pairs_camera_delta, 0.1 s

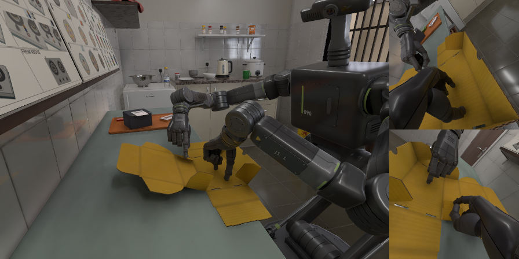R -41 78 774, 0 99 13, -5 13 -99, 0, tips 33 78 94, 29 111 121, 5 40 64, -10 38 59, -22 38 55. L 81 127 649, -6 95 30, 37 30 -88, 32, tips 16 -15 125, 15 -79 126, 6 -43 74, -10 -41 66, -22 -39 60. Base. Camera 1169, -1 -95 -33

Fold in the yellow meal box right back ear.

R: position x=-2 y=+6 z=-2 rotation rx=+0.9 ry=+0.2 rz=+0.3 thumb thumb_x=-1 thumb_y=+0 thumb_z=+0 index index_x=+0 index_y=+1 index_z=+0 middle middle_x=+0 middle_y=+0 middle_z=+0 ring ring_x=+0 ring_y=+0 ring_z=+0 little little_x=+1 little_y=+0 little_z=+0 | L: position x=+1 y=+6 z=+2 rotation rx=+0.1 ry=+0.2 rz=-0.2 grip=+1 thumb thumb_x=+1 thumb_y=+1 thumb_z=+0 index index_x=+1 index_y=-2 index_z=+0 middle middle_x=+0 middle_y=+0 middle_z=+0 ring ring_x=+0 ring_y=+0 ring_z=+0 little little_x=+0 little_y=+0 little_z=+0 | base forward=+0 left=+0 turn_left=+0.0
